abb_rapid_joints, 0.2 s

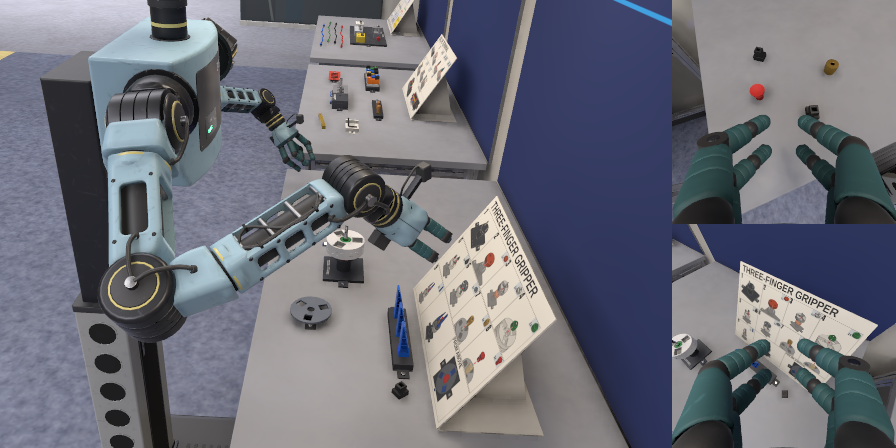R joints 9 58 -2 124 71 -63 85, 511 -235 339, 61 47 -64, 61 -79 0, 27, tips 19 -22 131, 19 22 131, -19 21 131, -19 -22 131. L joints -36 41 46 65 101 -68 -1, 266 621 80, 63 -25 -73, -37 -93 0, 28, tips 19 22 131, 19 -22 131, -19 -21 131, -19 22 131. Torso joints 872. Base. Camera 341 -1059 837, 2 87 -50, 100 1 6
T_ROB_R: MoveAbsJ [9.1,57.8,-2.2,123.8,71.1,-63.4,84.5], vmax, fine, tool0;
T_ROB_R: g_MoveTo 27.0;
T_ROB_R: Set_thumb [18.6,-21.6,130.8];
T_ROB_R: Set_index [18.6,21.6,131.4];
T_ROB_R: Set_middle [-18.6,21.4,131.0];
T_ROB_R: Set_ring [-18.6,-21.9,131.1];
T_ROB_L: MoveAbsJ [-36.3,41.4,45.7,65.0,101.3,-67.5,-0.8], vmax, fine, tool0;
T_ROB_L: g_MoveTo 27.6;
T_ROB_L: Set_thumb [18.6,21.9,131.2];
T_ROB_L: Set_index [18.6,-21.9,131.2];
T_ROB_L: Set_middle [-18.6,-21.5,131.0];
T_ROB_L: Set_ring [-18.6,21.5,131.3];
Set_torso [872.4];
Set_base [0.0,0.0,0.0];

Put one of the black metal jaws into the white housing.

T_ROB_R: g_MoveTo 27.5;
T_ROB_R: Set_thumb [18.6,-21.9,130.4];
T_ROB_R: Set_index [18.6,21.9,131.5];
T_ROB_R: Set_middle [-18.6,21.3,131.1];
T_ROB_R: Set_ring [-18.6,-21.8,131.1];
T_ROB_L: MoveAbsJ [-36.3,41.1,45.7,65.4,101.3,-67.5,-0.7], vmax, fine, tool0;
T_ROB_L: Set_thumb [18.6,21.7,130.3];
T_ROB_L: Set_index [18.6,-22.5,131.1];
T_ROB_L: Set_middle [-18.6,-21.4,131.0];
T_ROB_L: Set_ring [-18.6,22.0,131.0];
Set_base [0.1,-0.1,0.0];
